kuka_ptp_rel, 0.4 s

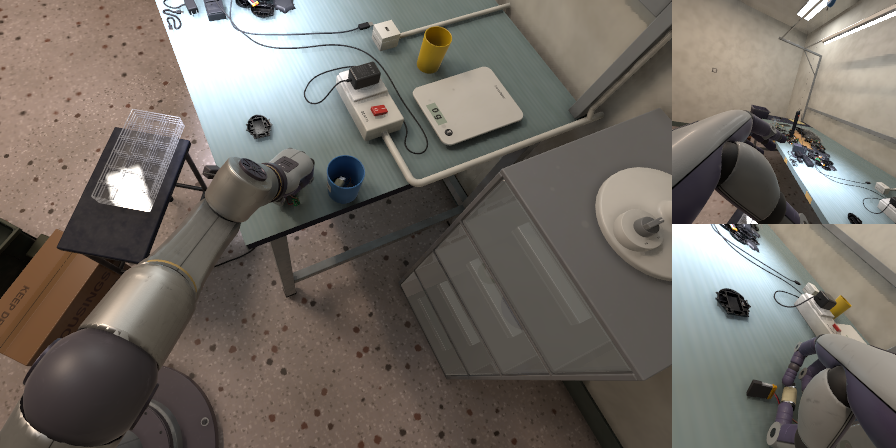R joints -3 67 70 -85 21 74, 768 -168 751, 4 -5 -100, 100 -2 4, 2, tips 17 33 113, 25 69 114, 6 33 85, -11 29 75. L joints -47 14 142 69 -73 11, 427 120 1053, 80 -32 -52, -52 -79 -33, 106, tips 17 12 136, 28 -115 137, 5 -116 138, -18 -116 134. Camera 470 -388 1456, 36 13 -92, 48 -87 6

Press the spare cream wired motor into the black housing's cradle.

R: PTP_REL {A1 0.10, A2 -0.10, A3 -0.06, A4 1.44, A5 -1.12, A6 -3.19}
R: GRIP(0.5)
R: SET_middle({middle_x 0.0, middle_y 0.2, middle_z 1.4})
R: SET_ring({ring_x 0.0, ring_y 0.0, ring_z 1.0})
